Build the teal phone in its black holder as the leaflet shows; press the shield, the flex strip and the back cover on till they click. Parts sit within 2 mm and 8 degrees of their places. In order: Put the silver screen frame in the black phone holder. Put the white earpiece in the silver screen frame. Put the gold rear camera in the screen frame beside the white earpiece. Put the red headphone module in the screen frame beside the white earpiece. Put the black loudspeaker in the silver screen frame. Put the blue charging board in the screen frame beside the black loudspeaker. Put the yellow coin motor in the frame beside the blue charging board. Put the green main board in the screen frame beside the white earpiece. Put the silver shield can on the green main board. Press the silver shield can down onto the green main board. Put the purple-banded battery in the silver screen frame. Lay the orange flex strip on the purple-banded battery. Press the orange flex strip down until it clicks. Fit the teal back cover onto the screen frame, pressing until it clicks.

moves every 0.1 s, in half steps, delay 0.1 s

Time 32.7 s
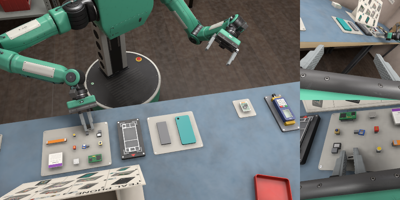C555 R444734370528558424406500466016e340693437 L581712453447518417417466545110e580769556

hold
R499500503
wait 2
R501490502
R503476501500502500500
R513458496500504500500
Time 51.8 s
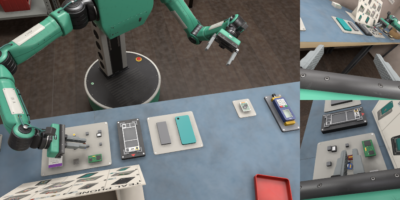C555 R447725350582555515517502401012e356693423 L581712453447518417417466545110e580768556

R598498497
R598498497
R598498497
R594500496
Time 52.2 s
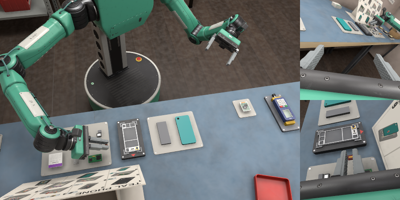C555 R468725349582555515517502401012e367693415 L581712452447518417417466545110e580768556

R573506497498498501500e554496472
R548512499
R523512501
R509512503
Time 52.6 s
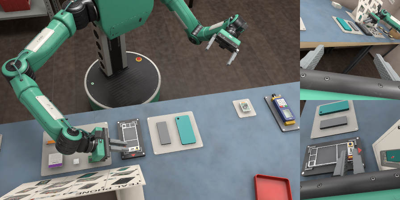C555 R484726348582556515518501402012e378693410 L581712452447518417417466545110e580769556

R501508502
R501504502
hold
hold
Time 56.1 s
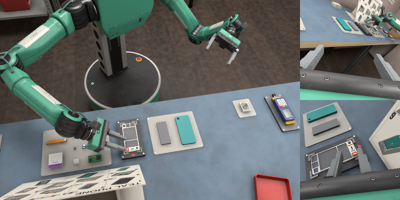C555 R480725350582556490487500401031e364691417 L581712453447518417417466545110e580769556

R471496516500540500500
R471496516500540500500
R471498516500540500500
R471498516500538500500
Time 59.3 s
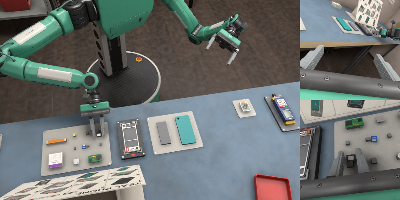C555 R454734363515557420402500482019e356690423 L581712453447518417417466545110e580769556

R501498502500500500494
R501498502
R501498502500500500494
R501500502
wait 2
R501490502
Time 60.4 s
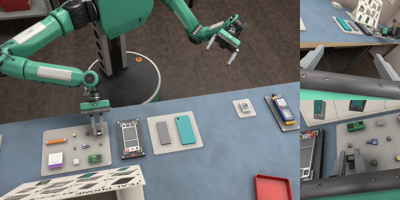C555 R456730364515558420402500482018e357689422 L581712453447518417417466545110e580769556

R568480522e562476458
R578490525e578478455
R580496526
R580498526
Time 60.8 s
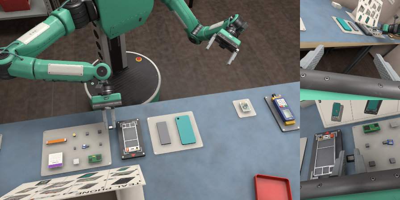C555 R469725368515558420402500482018e369684415 L581712453447518417417466545110e580768556

R576500526
R559506520
R542512513
R524514509
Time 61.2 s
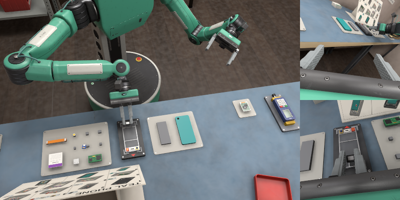C555 R484726372514558420402499482018e385683408 L581712453447518417417466545110e580769556

R510514505
R503508503
R501504502e499496498
hold
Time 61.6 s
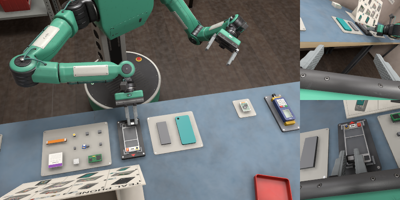C555 R488729373514558420402500482018e389684406 L581712453447518417417466545110e580769556

hold
R499500503
hold
hold
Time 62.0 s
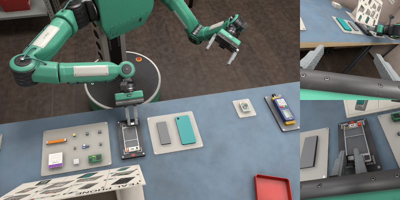C555 R488729373514558420402500482018e389683406 L581712453447518417417466545110e580769556

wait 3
R498498501
hold
R498498501
hold
hold
R499500503
R499500503500498500500
R499502503
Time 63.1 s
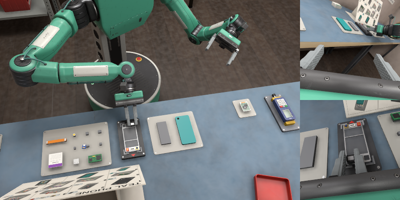C555 R487729373514558420402500482018e389684406 L581712453447518417417466545110e580769556

R499502503
R499504503
R499506503
hold
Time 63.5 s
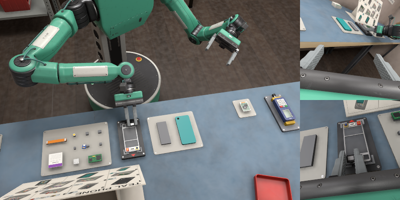C555 R487730373515558420402500481018e388684406 L581712453447518417417466545110e580769556

hold
hold
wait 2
R500500500
R500496500
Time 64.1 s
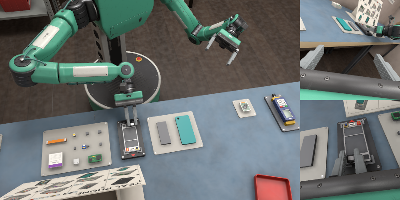C555 R487730373515557419402500481018e388684406 L581712453447518417417466545110e580769556

R499496503500500500500
hold
hold
R501500502
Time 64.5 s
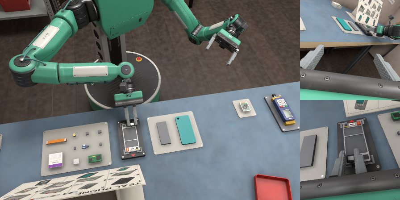C555 R487730373515557420402499481018e388684406 L581712453447518417417466545110e580769556

R501502502
R501504502
hold
hold
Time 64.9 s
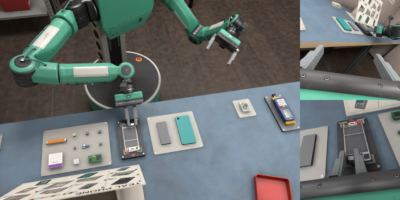C555 R487731373515557419402499481018e388684406 L581712453447518417417466545110e580769556

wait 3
R499500503500500500510
R498500501500500500507
hold
hold
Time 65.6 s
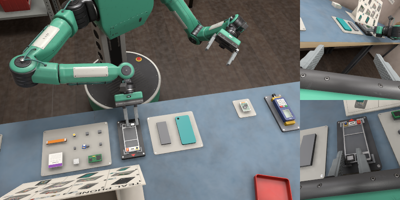C555 R487731373515557419402499481025e388685406 L581712453447518417417466545110e580769556

hold
hold
R498486501500496500500
R491474499497488499503
R476468491497476499500
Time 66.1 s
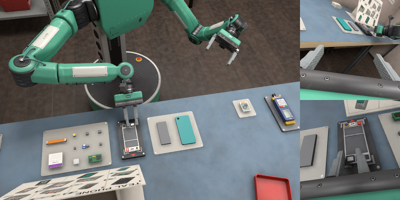C555 R487730373517557420402500479025e387684407 L581712453447518417417466545110e580769556

R458472482500468500500
R448480475500462500500
R445492474500460500500
R443498475500460500500
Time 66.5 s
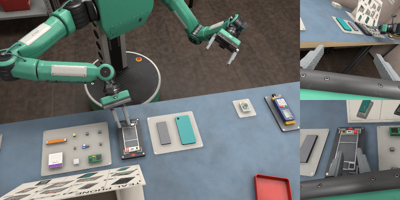C555 R478725369536557426410500456028e369685414 L581712453447518417417466545110e580769556

R444500476500460500500
R444500476500460500500
R444498476500460500500
R446498476500460500500
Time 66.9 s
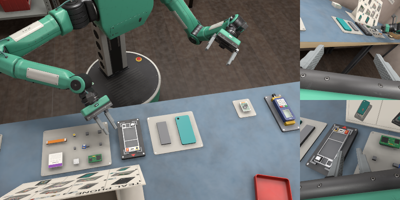C555 R467725363556557440426501432028e351690427 L581712453447518417417466545110e580769556

R446498476498460501500
R446500478498460501500
R447498480500460500500
R447498480500460500500
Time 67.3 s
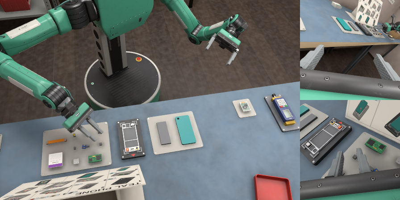C555 R455725358571556458448501414028e342692436 L581712453447518417417466545110e580769556

R449500481500460500500
R457504485499460498500
R465508489499460498500
R479510494499466498500
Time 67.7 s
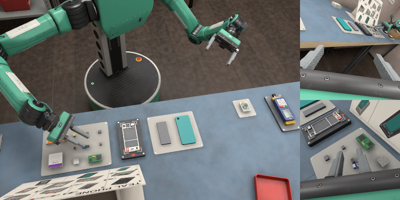C555 R444726353580556479474501403028e341692437 L581712453447518417417466545110e580769556

R491508499497474499500
R499506503498486501500
hold
hold
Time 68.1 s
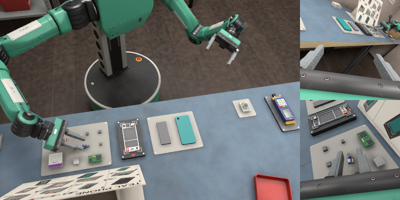C555 R442729352583555492490501401028e344692433 L581712452447518417417466545110e580769556

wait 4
R501498504
hold
hold
hold
R501510502500498500500
R499520504500496500500
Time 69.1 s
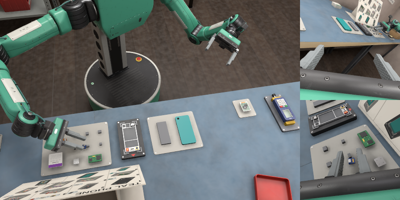C555 R442729352583555492489501401028e344692433 L581712453447518417417466545110e580769556

R501522504
R501516502500498500494
R501508502
hold
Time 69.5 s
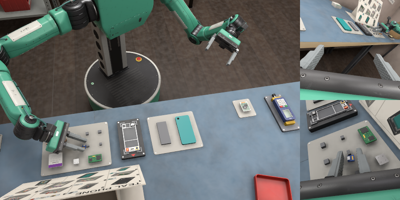C555 R442733352583555494492501400025e345692432 L581712453447518417417466545110e580769556

hold
R499498503500500500494
hold
R501498502500500500494
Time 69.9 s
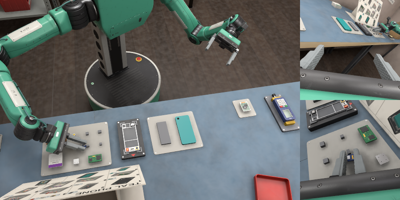C555 R442734352583555494492501400016e345692432 L581712453447518417417466545110e580769556

hold
R501496502500500500495
R501498502498500501504
hold
hold
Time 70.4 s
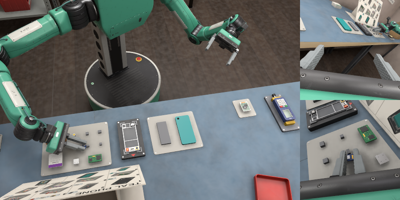C555 R442734352583555494492501400015e345692432 L581712453447518417417466545110e580769556

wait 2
R501488504
R504474505500498500500
R514458510500494500500
R529452518500490500500
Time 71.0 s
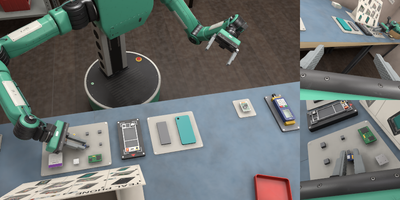C555 R442732352583555494492501400015e345692432 L581712452447518417417466545110e580769556

R552462529500490500500
R570478540500490500500
R580490543500490500500
R580496545500488500500
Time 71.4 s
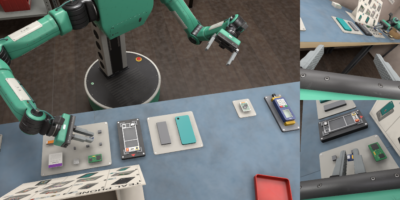C555 R452725358583555500499501400015e348691430 L581712453447518417417466545110e580769556

R582498545500488500500
R580498545500490500500e537490471
R580498545500490500500e537488471
R578498544500490500500
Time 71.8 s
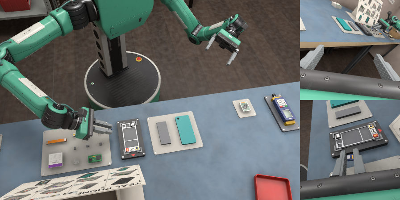C555 R470725367583556507508501400015e354690424 L581712452447518417417466545110e580769556

R562506534500490500500
R542510524499490498500
R521512514499492498500
R509512508500494500500
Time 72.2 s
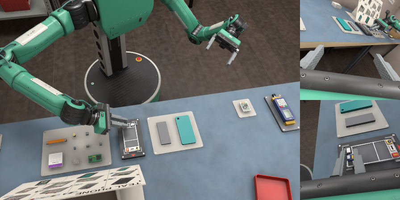C555 R483726374582555513515501401015e361689419 L581712452447518417417466545110e580769556

R503508503
R501504504
hold
R499500503
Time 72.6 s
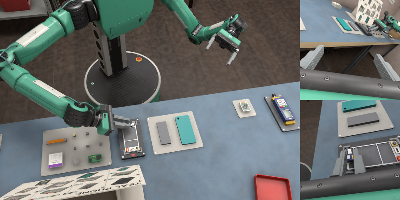C555 R484728374582555515518501402015e362690418 L581712453447518417417466545110e580769556

hold
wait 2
R499500503
R499500504
R499502504
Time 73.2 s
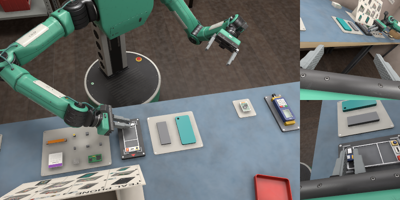C555 R484729374582555515517501402015e362690418 L581712453447518417417466545110e580769556

R499502503
R499504503
R501504502
hold
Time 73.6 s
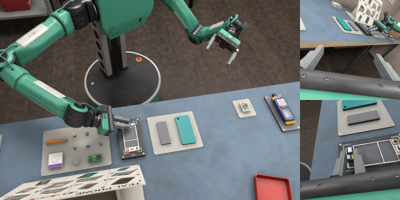C555 R484730375582555515517501402015e362690418 L581712453447518417417466545110e580769556

R501502502
hold
hold
hold
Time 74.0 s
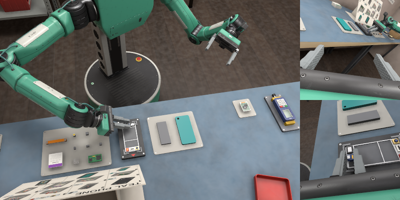C555 R484730375582555515517501402015e362691418 L581712453447518417417466545110e580769556

R499500503500500500510
R499498503500500500507
hold
R501498502
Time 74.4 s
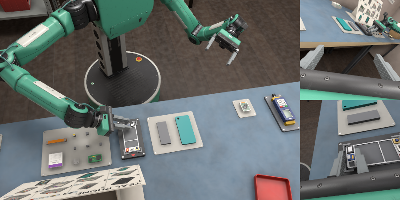C555 R484730375582555515517502402022e362691418 L581712453447518417417466545110e580769556

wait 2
R498486501
R492476501
R474470498498500501500
R452470495
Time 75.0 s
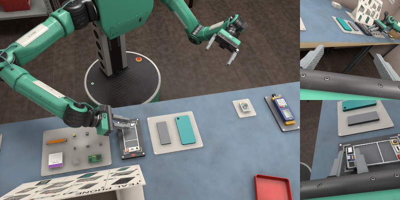C555 R483728374582555515517501402022e362690419 L581712452447518417417466545110e580769556

R429478490
R413490485501500502500
R404498483
R404498483
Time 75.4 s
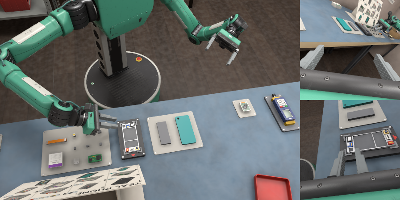C555 R469724372582556515517501402022e354691424 L581712453447518417417466545110e580769556

R404498483
R404498483
R406498485
R411500485
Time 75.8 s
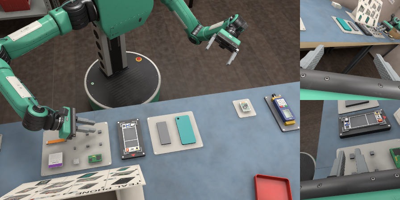C555 R448724368582556515517501402022e346692432 L581712453447518417417466545110e580769556

R427504488499500503500
R451506493
R474508498
R487508498
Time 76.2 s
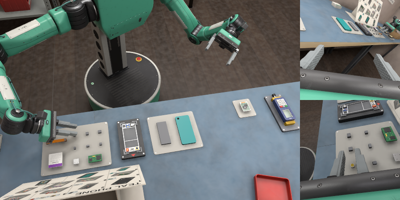C555 R433725365581557515517501402022e341693437 L581712453447518417417466545110e580769556

hold
R499500503
hold
hold
hold
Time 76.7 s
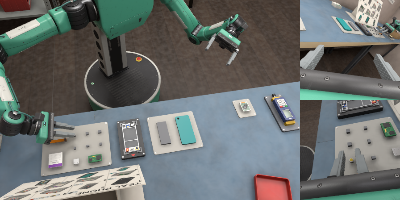C555 R431727364581557515517501402022e341693437 L581712453447518417417466545110e580769556

R501508504
R503516503
R503518503
R501514504500500500495
R499508504
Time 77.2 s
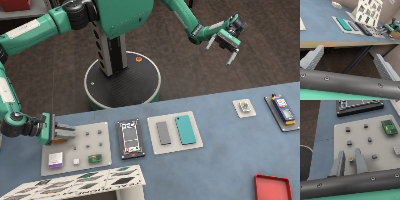C555 R431730364581557515517501402022e341693437 L581712453447518417417466545110e580769556

R499504503
R501500502
hold
R501496502500500500493
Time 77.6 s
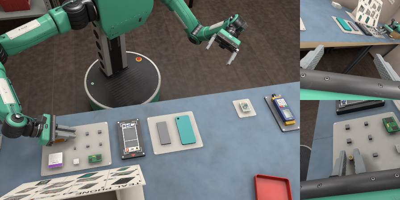C555 R431732364581557515517501402017e341693437 L581712453447518417417466545110e580769556

hold
R501498502500500500496
hold
R501498502500500500496
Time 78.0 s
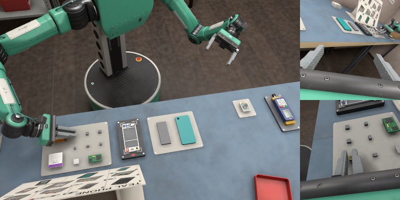C555 R431732364581557515517501402010e341693437 L581712453447518417417466545110e580769556

hold
R501500504
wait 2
R501488504
R506476504
R521464508
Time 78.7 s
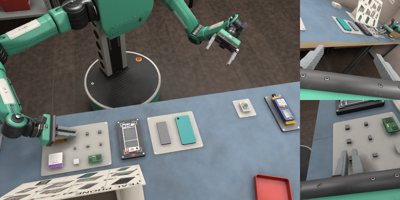C555 R431731364581557515517501402009e341693437 L581712452447518417417466545110e580769556

R542462512
R566472514
R583486517e526490470 Le500500500
R590494519
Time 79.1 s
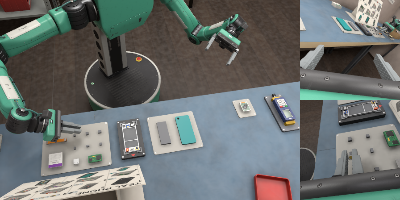C555 R440725366581557515518501402009e343693435 L581712453447518417417466545110e580769556

R593494520
R592500522
R591498521
R591496521
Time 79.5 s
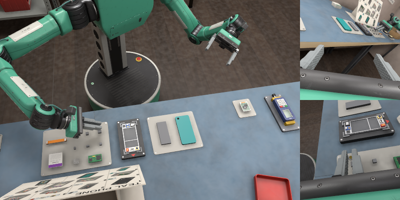C555 R459725370581557515518501402009e350691428 L581712453447518417417466545110e580769556

R588498519
R570506515
R546512510
R523514507
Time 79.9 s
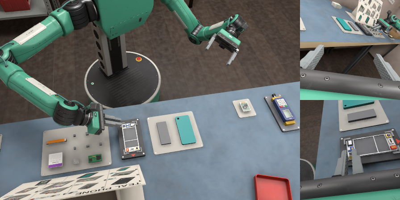C555 R477725373581557515518502402009e358690421 L581712453447518417417466545110e580769556

R510512505
R503508503
R501504504e504494499
hold
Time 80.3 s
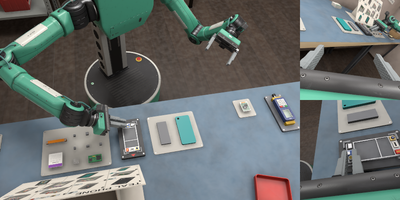C555 R480728374581557515517501402009e360691419 L581712453447518417417466545110e580769556

R501498502
hold
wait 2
R499498503
R499500503
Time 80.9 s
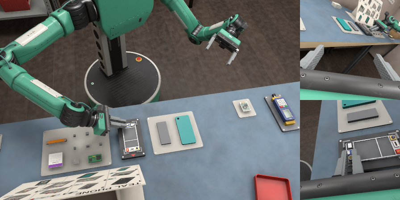C555 R480729374581557515517501402009e360690419 L581712453447518417417466545110e580769556

R499502503
R501502502
R501504502
R501504502
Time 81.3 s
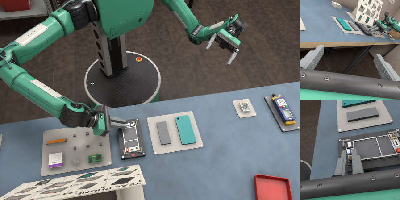C555 R480730374581557515517501402009e360690419 L581712453447518417417466545110e580769556

R499508503
R499514503
hold
hold
